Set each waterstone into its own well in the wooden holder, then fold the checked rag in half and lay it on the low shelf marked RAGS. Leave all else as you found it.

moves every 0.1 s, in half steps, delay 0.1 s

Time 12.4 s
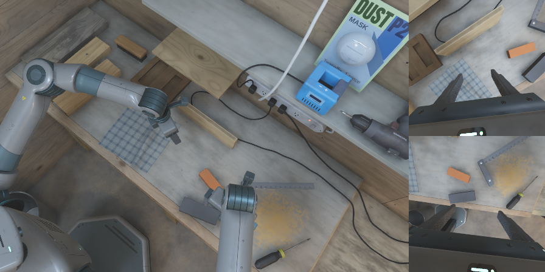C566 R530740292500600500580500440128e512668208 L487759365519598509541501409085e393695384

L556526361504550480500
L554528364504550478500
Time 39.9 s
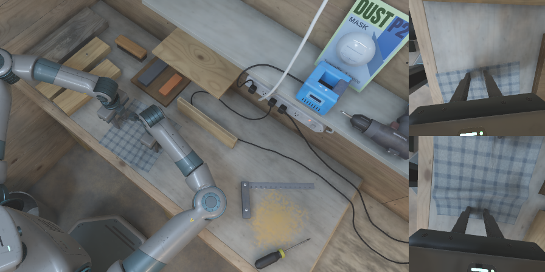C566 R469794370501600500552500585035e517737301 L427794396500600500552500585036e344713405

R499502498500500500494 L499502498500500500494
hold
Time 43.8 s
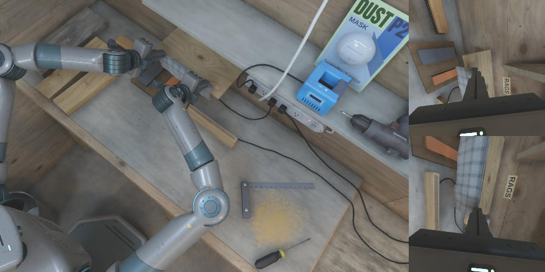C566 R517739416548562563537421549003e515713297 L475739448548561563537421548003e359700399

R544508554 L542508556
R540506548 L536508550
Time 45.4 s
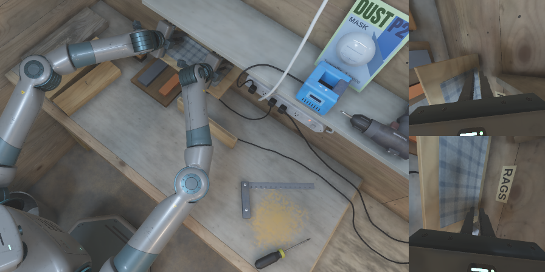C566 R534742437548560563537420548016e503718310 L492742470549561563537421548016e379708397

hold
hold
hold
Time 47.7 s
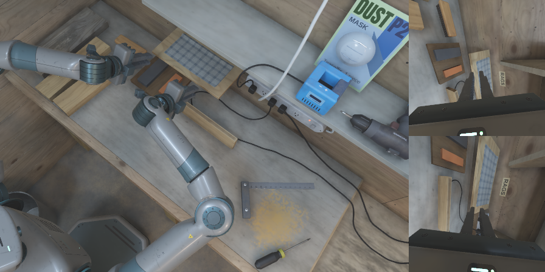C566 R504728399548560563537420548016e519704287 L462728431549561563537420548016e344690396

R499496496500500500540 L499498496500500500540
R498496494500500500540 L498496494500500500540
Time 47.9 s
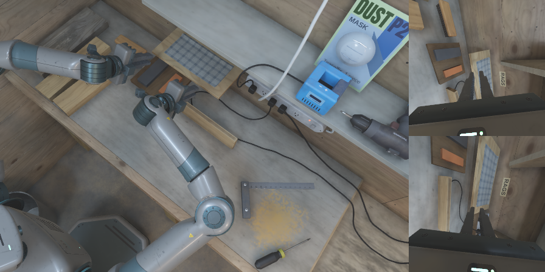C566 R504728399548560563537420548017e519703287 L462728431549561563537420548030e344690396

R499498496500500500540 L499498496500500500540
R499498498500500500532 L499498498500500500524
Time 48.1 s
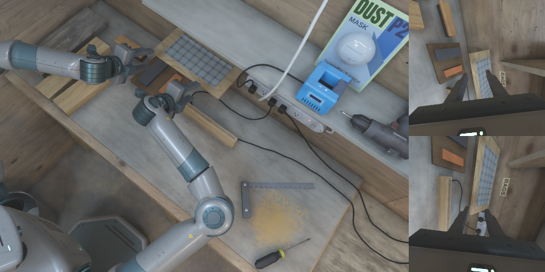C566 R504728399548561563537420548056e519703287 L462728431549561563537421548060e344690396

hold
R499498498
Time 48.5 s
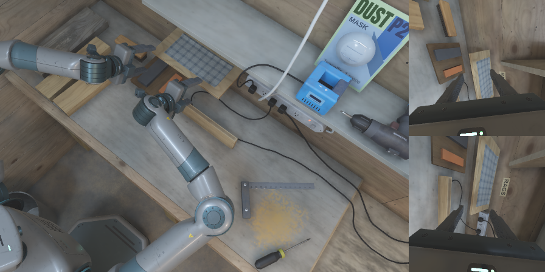C566 R504728399548561563537420548080e519703287 L462728431549561563537421548080e344690396

hold
hold
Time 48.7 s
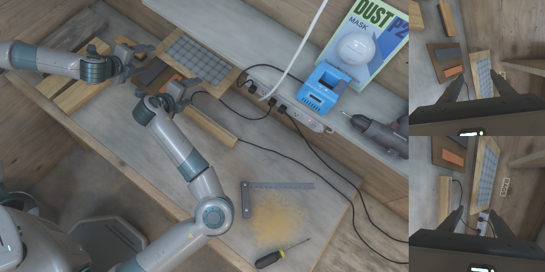C566 R504728399548561563537420548080e519703287 L462728431549561563537421548080e344690396

hold
hold
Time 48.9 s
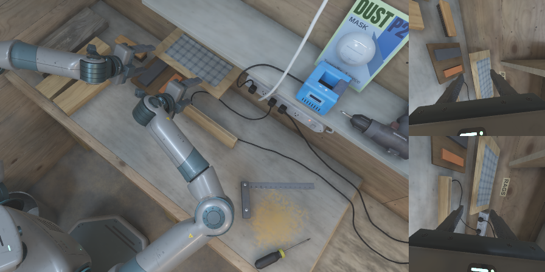C566 R504728399548561563537420548080e519703287 L462728431549561563537421548080e344690396

hold
hold
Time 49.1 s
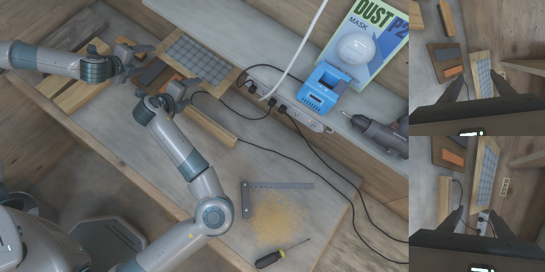C566 R504728399548561563537420548080e519703287 L462728431549561563537421548080e344690396

done
